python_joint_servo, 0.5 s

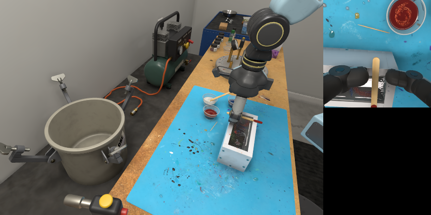R joints -53 16 2 134 -1 31 102, 314 368 978, 0 0 -100, 71 -71 0, 22, tips 0 -24 158, 30 124 157, 0 21 160, -30 122 159. Torso joints 519. Camera -38 775 1395, 71 -29 -64, -35 -94 3
arm.servo_j([-0.932, 0.274, 0.038, 2.335, -0.023, 0.535, 1.777])
arm.gripper.move(0.022)
arm.move_thumb(0.000, -0.024, 0.158)
arm.move_index(0.030, 0.124, 0.157)
arm.move_middle(0.000, 0.021, 0.160)
arm.move_ring(-0.030, 0.122, 0.159)
torso.move(0.519)

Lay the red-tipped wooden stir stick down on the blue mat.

arm.servo_j([-0.933, 0.276, 0.038, 2.334, -0.025, 0.535, 1.779])
arm.gripper.move(0.006)
arm.move_thumb(0.000, -0.016, 0.158)
arm.move_middle(0.000, 0.012, 0.160)
arm.move_ring(-0.030, 0.124, 0.157)
